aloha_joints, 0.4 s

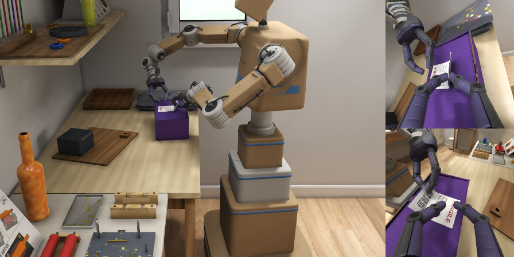R joints 91 32 -119 58 -30 67 128, 460 -173 148, -21 81 -54, 96 27 2, 14, tips 0 -16 146, 0 15 147. L joints 53 11 -78 102 -26 -40 120, 385 -134 134, 39 -75 -53, -85 -8 -53, 0, tips 0 4 146, 0 -8 146. Torso joints 477. Base. Camera 504 1762 833, -9 -91 -40, -99 10 -1
[0.931, 0.185, -1.367, 1.786, -0.460, -0.706, 2.087, 0.00, 0.000, 0.004, 0.146, 0.000, -0.008, 0.146, 1.580, 0.562, -2.075, 1.015, -0.531, 1.167, 2.231, 0.11, 0.000, -0.016, 0.146, 0.000, 0.015, 0.147, 0.477, 0.000, 0.000, 0.000]

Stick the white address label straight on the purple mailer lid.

[0.940, 0.173, -1.346, 1.756, -0.527, -0.675, 2.136, 0.00, 0.000, -0.007, 0.141, 0.000, 0.012, 0.136, 1.515, 0.552, -2.051, 1.022, -0.513, 1.113, 2.214, 0.11, 0.000, -0.016, 0.146, 0.000, 0.015, 0.147, 0.478, 0.000, 0.000, 0.000]
